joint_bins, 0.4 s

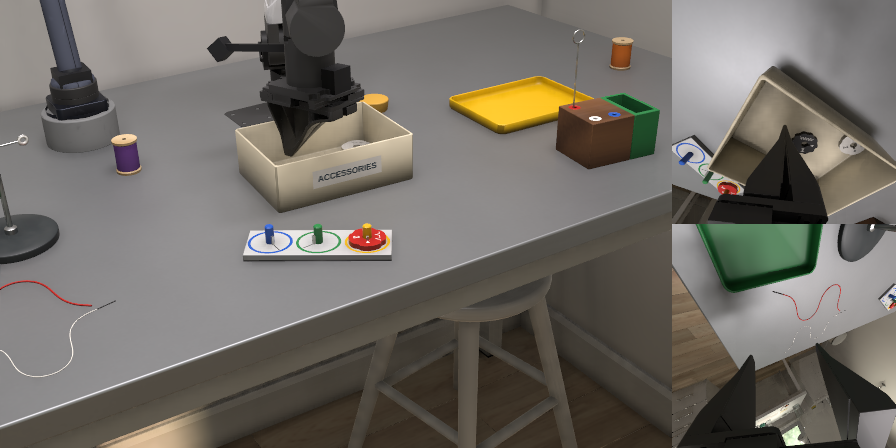R joints -24 -3 112 58 58 -26, 339 -344 115, 40 40 -83, -19 92 35, 75. L joints 21 2 121 54 90 41, 279 183 42, 5 -3 -100, -34 94 -4, 0. Camera 1210 -256 486, -78 42 -47, 49 87 -4

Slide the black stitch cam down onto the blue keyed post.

128 128 128 128 128 128 255 126 122 133 129 154 175 0
